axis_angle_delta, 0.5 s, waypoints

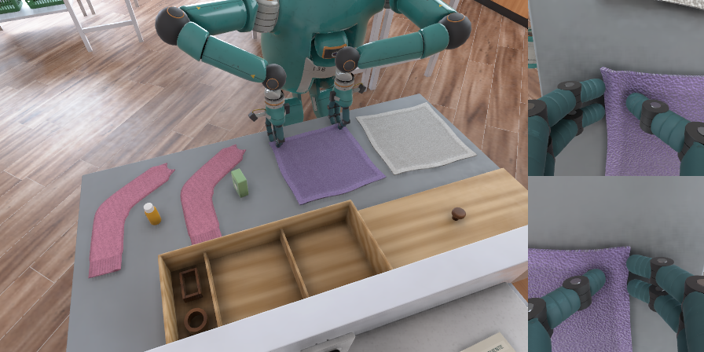R 361 -283 17, 3 0 -100, -100 -2 -3, 17, tips 0 -18 145, 12 17 146, -12 17 147. L 350 -54 17, 2 0 -100, 100 2 2, 17, tips 0 17 145, 12 -17 146, -12 -17 146. Base. Camera 1133 -517 767, -64 15 -75, 29 96 -5

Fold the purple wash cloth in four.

right position: 0.6 -0.1 -0.2; rotation: -0.05 1.00 -0.01 0.5; gripper: 0.0; thumb: 0.0 0.7 0.1; index: 0.0 -0.9 0.0; middle: 0.0 -0.9 0.0
left position: 0.6 0.0 -0.3; rotation: 0.09 0.99 -0.11 0.6; gripper: 0.3; thumb: 0.0 -0.6 0.1; index: 0.0 0.9 0.0; middle: 0.0 0.9 0.0
base: 0.0 0.0 0.0
